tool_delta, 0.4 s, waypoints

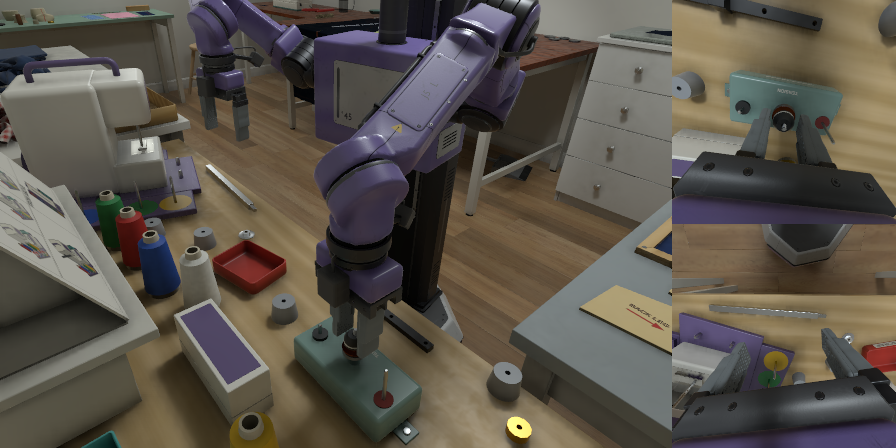R -232 335 914, 0 100 0, 77 0 -64, 94. L 26 407 393, 0 100 0, 63 0 -77, 36. Base. Camera 498, 0 53 85, 100 -1 0

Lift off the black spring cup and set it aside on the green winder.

R500500500 L500500503500500500485 B500500500
